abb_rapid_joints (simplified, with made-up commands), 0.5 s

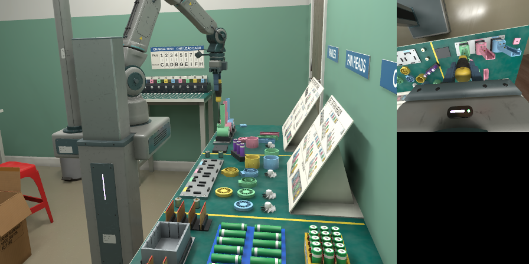R joints 35 19 -6 111 4 50 -129, 406 -288 1058, 1 1 -100, 100 -7 1, 31. Torso joints 583. Base. Camera -1285 -549 1285, 95 20 -24, 20 -98 -4
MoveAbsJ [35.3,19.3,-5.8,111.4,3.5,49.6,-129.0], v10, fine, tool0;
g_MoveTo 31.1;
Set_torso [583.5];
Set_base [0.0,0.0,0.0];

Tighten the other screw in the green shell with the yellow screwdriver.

MoveAbsJ [24.5,20.6,-18.5,111.2,9.1,48.8,-66.8], v150, fine, tool0;
g_MoveTo 0.2;
Set_base [0.0,-0.1,0.0];
